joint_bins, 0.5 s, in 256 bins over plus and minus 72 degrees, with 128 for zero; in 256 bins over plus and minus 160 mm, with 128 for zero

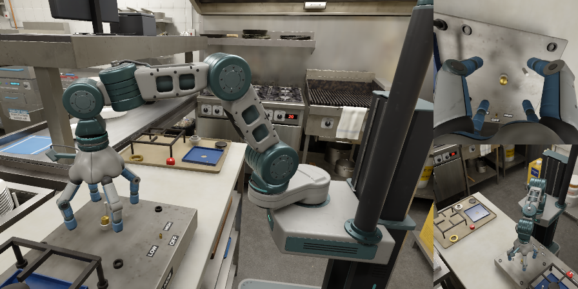R joints -37 11 25 79 0 76 157, 578 288 1023, 0 0 -100, -66 -75 0, 122, tips 0 -72 158, 69 0 158, 0 69 159, -69 0 158. Torso joints 583. Base. Camera 268 750 1400, 10 -92 -39, -99 -12 2

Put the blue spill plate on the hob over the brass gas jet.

137 138 102 161 129 121 112 226 128 128 128 128 128 128 128 128 128 128 128 128 128 128 128 128
